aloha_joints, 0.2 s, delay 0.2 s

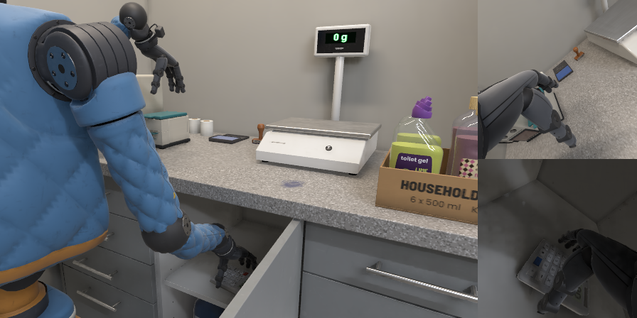R joints 18 10 -22 57 -8 -31 40, 523 -227 546, 4 5 -100, 99 -14 3, 96, tips 17 -21 117, 30 115 118, 6 116 119, -19 116 116. L joints 88 8 -58 102 47 -116 70, 511 -1 1124, 0 0 -100, -100 0 0, 96, tips 17 13 122, 29 -106 123, 6 -107 125, -18 -107 121. Torso joints 346. Camera -283 -700 1173, 84 47 -25, 49 -87 1
[1.538, 0.136, -1.009, 1.775, 0.812, -2.021, 1.227, 1.00, 0.017, 0.013, 0.122, 0.029, -0.106, 0.123, 0.006, -0.107, 0.125, -0.018, -0.107, 0.121, 0.318, 0.168, -0.388, 0.999, -0.147, -0.540, 0.691, 1.00, 0.017, -0.021, 0.117, 0.030, 0.115, 0.118, 0.006, 0.116, 0.119, -0.019, 0.116, 0.116, 0.346]

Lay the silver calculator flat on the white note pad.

[1.537, 0.136, -1.009, 1.775, 0.811, -2.020, 1.227, 1.00, 0.017, 0.013, 0.122, 0.029, -0.106, 0.123, 0.006, -0.107, 0.125, -0.018, -0.107, 0.121, 0.142, 0.258, -0.396, 1.376, -0.126, -0.734, 0.702, 1.00, 0.017, -0.022, 0.116, 0.030, 0.115, 0.118, 0.006, 0.117, 0.119, -0.019, 0.116, 0.115, 0.347]
